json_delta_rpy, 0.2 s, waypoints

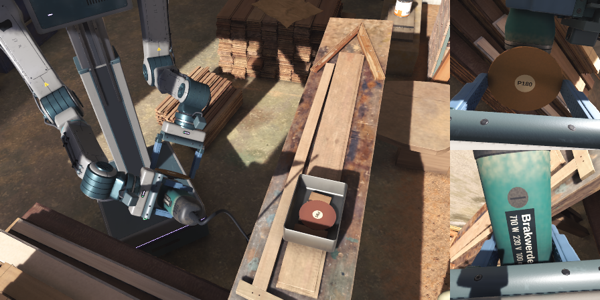R 727 45 948, 31 79 -53, 44 -61 -65, 59. L 611 61 945, 42 -57 -70, -25 -82 51, 100. Camera 1357 -65 1746, -66 25 -71, 42 90 -8

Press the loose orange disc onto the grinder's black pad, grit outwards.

{"right": {"position": {"x": -5.5, "y": 3.4, "z": 7.7}, "rotation": {"roll": 1.4, "pitch": 2.8, "yaw": -1.2}, "grip": 0.44}, "left": {"position": {"x": 0.2, "y": 0.7, "z": 3.6}, "rotation": {"roll": -0.1, "pitch": -0.5, "yaw": 0.3}, "grip": 0.82}}
